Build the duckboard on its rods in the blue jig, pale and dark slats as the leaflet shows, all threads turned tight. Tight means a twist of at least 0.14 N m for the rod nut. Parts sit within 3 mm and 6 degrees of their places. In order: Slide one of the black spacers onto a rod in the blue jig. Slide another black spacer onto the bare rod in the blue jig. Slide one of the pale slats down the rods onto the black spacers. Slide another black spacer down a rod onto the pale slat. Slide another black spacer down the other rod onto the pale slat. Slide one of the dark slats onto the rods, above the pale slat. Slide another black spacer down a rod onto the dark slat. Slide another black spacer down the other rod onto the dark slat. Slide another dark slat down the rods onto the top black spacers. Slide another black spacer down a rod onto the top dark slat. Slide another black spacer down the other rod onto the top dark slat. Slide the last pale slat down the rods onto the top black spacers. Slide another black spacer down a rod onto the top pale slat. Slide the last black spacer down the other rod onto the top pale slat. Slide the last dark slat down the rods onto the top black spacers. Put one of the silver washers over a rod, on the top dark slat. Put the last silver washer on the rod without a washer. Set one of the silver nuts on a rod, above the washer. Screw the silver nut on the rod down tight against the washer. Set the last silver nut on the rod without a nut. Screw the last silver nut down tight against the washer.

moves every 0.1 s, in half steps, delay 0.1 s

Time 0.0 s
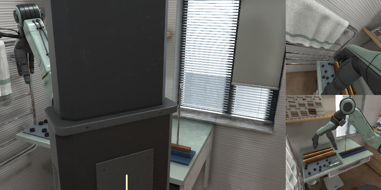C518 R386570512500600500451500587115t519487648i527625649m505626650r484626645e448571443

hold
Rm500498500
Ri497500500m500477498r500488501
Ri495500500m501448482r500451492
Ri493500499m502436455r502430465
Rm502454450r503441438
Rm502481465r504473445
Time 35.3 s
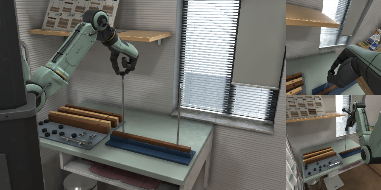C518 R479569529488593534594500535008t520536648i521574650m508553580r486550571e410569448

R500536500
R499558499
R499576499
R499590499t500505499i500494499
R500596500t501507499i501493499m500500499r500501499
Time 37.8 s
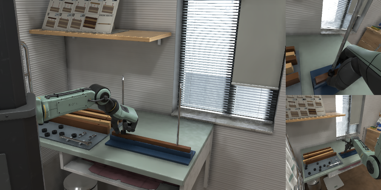C518 R479634529488593534594500535018t519530648i520583650m508551583r486550574e398572436

R515476448m500500503r500498505
R504472445500498503500i500499500m500500503
R484468455500496503500
R450466472501494504500m500501502
R421466494503494506500m500501501
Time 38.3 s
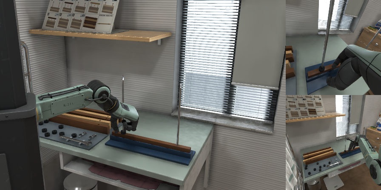C518 R476626517485593534593502537018t519530648i520583650m508551588r486548579e390572429

R411474522501494504500m500501501
R410482544501494504500
R414488560501494504500
R416492566501496504500
R415496567501496504500
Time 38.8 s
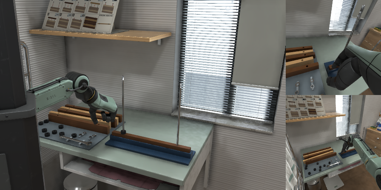C518 R452621529481592534591504541018t519530648i520583650m508552589r486548579e387572423

R414500563
R411510554
R406520543500500500500
R405534527500504497500
R407546512500506497500
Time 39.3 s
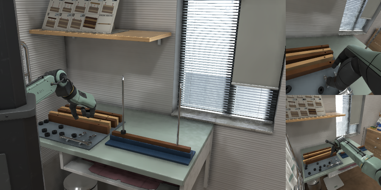C518 R427625542482592534592503540018t519530648i520583650m508552589r486548579e390572423

R411552500499506496500
R420552495497506497500
R438542494499506499500
R459530497499504499500
R479514498
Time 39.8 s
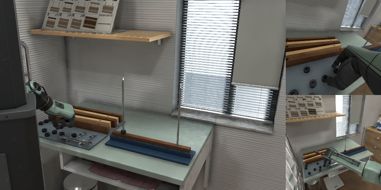C518 R408637542488593534594499534018t519530648i520583650m508552589r486548579e393572423

hold
R500500500
hold
R500504503
R497516511
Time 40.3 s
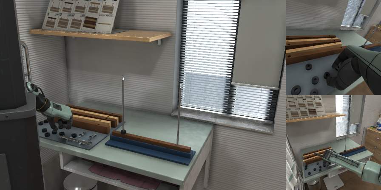C518 R407638542488593534594500534018t519530648i520583650m508552589r486548579e393572423

R494528517
R494526514
R497518508t500501500i500498500
R500514503t501504500i501494500
R501514499t500508500i501491500
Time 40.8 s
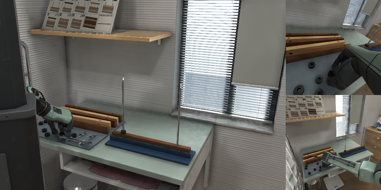C518 R406644545488593533594500535017t519530648i520582650m508552589r486548579e392572428

R501508499t500509500i500495500
Rt500503500i501495500
Rt500499500
Rt500503499i501493498m500500499r500500499
Rt500507498i501491497m500500496r500500496
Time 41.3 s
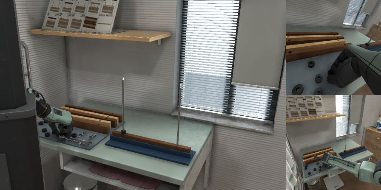C518 R407645545487593534594500534009t520535649i521575651m508552589r486548579e392572428

Rt501508498i501491497
R499494499t501509498m500500496r500500496
R501464499t500506499i500495499m500500496r500500497
R513434499t500503499i500498499m500500496r500500497
R537422493t500504499m500500496r500501497
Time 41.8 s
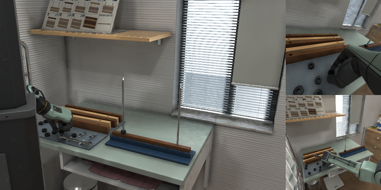C518 R408638544488593534594500534009t520535649i521574650m508552582r486548573e392572426

R560420486t500505499i501496499m500500497
R574424483t500506499i501494499m500501497r500501498
R579428482t500507498m500501497r500501498
R580428481t500508498i501492498m500501497r500501498
R580428481t500509498i501491498r500501498
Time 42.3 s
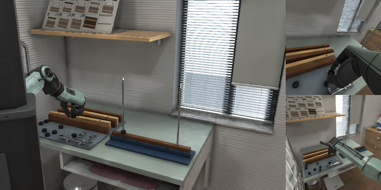C518 R427617539487593534594501535009t520536648i521574650m508554577r486550570e390572422

R579430477t500508498i501491497r500501498
R576430474t500510497i501490497m500500499
R575428469r500501499
R575428466
R574430462
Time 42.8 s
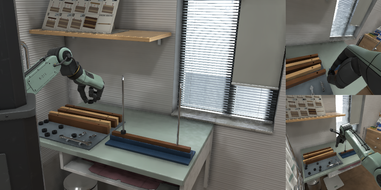C518 R448597531487593534594501535008t520536648i521573650m508554576r486552567e389572426

R571432456
R570432452
R569432451
R570434449
R576440449
